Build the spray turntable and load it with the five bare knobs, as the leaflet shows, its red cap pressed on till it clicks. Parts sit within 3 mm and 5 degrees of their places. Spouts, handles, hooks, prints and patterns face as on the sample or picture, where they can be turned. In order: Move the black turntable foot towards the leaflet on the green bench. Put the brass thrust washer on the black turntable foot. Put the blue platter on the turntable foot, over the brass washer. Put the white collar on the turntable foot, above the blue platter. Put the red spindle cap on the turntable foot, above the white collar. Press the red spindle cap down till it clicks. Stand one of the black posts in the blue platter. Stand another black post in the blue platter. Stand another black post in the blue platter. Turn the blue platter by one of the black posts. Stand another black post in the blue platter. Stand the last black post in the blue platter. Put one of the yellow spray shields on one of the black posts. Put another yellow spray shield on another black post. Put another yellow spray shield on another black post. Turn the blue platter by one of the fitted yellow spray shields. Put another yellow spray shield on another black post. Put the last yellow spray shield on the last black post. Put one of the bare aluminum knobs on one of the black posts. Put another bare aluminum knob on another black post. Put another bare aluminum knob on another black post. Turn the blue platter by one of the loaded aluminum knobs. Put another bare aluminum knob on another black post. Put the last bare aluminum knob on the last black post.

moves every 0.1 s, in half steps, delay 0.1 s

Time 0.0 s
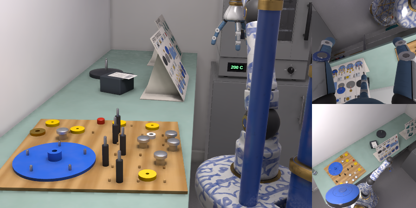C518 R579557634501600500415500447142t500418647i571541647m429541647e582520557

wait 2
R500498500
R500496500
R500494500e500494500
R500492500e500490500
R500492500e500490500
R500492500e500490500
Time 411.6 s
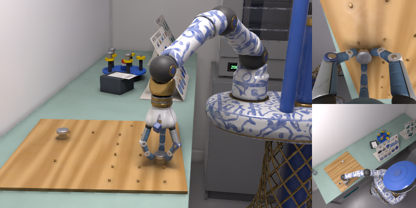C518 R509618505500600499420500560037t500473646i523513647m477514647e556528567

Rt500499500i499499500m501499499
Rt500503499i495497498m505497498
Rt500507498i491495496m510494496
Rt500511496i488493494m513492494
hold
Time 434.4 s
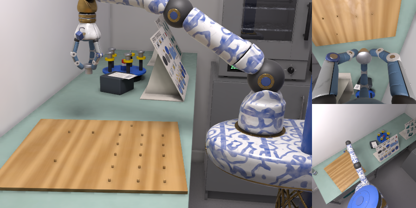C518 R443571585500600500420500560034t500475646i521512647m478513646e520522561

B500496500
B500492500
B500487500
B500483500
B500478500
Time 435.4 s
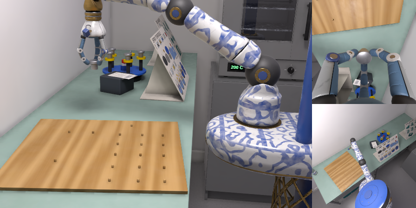C518 R446571605500600500420500560034t500475646i521512647m478513646e522522579

B500457500
B500453500
B500450500
B500448500
B500446500
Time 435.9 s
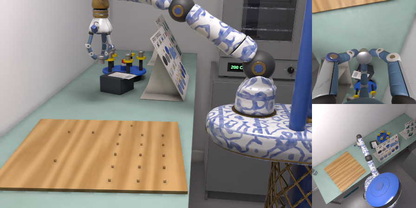C518 R450572634500600500420500560034t500475646i521512647m478513646e526522609

B500444500
B500442499
B500440499
B500439500
B500439500
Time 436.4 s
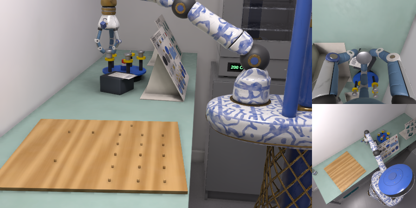C518 R453572663500600500420500560034t500475646i521512647m478513646e529522635

B500438500
B500438500
B500438500
B500439500
B500440500
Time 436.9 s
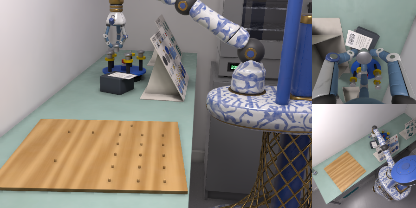C518 R458572697500600500420500560034t500475646i521512647m478513646e534522669

B500440500
B500441500
B500443500
B500446500
B500448500
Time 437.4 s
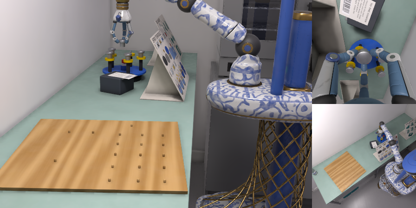C518 R462572729500600500420500560034t500475646i521512647m478513646e538522701

B500451499
B500453499
B500456500
B500459501
B500463500
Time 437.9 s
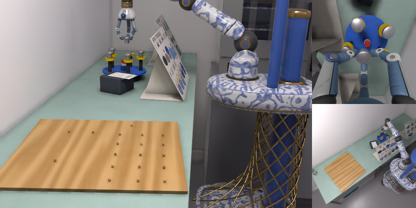C518 R465572755500600500420500560034t500475646i521512647m478513646e541522728

B500467500
B500471500
B500474500
B500478500
B500482500
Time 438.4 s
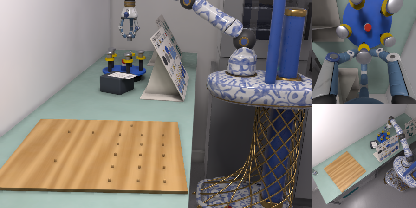C518 R467572773500600500420500560034t500475646i521512647m478513646e544522748

B500487500
B500491500
hold
hold
hold
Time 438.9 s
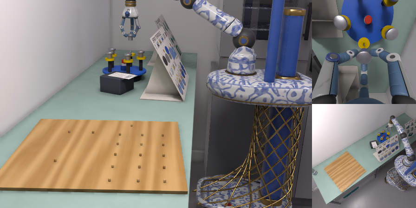C518 R468572777500600500420500560034t500475646i521512647m478513646e544522752

hold
hold
hold
R500504500
R502524502
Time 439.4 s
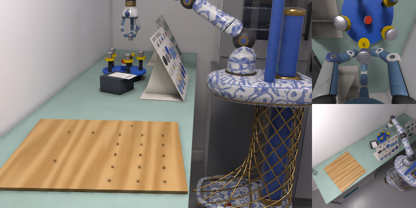C518 R468572777500600500420500560034t500475646i521512647m478513646e544522752

R501544504
R501544504
R500534502
R500520500
R500510500
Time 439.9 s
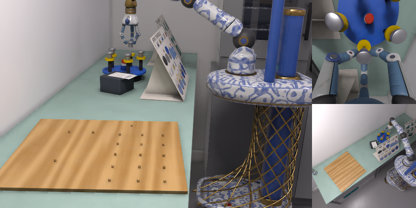C518 R468582778500600500420500560034t500475646i521512647m478513646e545521752

hold
R500500500500502500500
hold
hold
hold
R500504500
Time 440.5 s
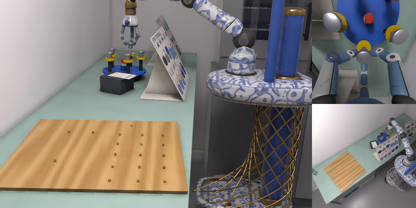C518 R468583778500600500421500561034t500475646i521512647m478513646e545521751

R500510500
R500514498
R500514498
R502514500
R500514500
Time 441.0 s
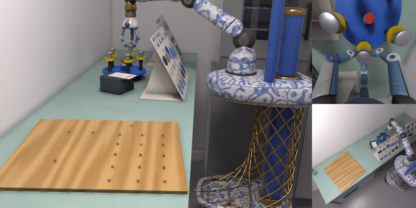C518 R468586777500600500421500561034t500475646i521512647m478513646e545521751

R500508500i488492494m510493495
hold
hold
hold
hold
R500510500
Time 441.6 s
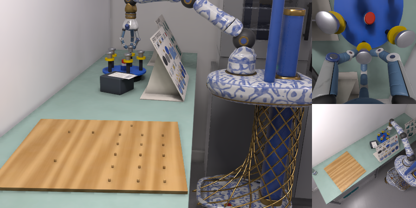C518 R468587777500600500420500561033t500475646i521512646m478513646e545521751

R500520502
R498516500
hold
R500502500
hold
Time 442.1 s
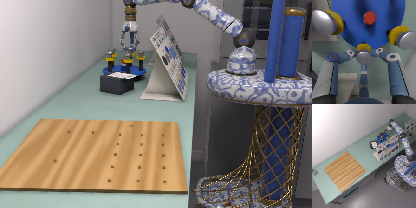C518 R468590778500600500420500561034t500475646i521512646m478513646e544521751

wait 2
Rt500505498i494496497m505497498
Rt500500499i499500500m501500500
Rt500499500i501500500m499500500
Rt500498500i501501500m499501500
Rt500498500i502501500m498501500
Rt500497500i502501500m498501500
Rt500492500i509505500m492505500
Rt500492500
hold
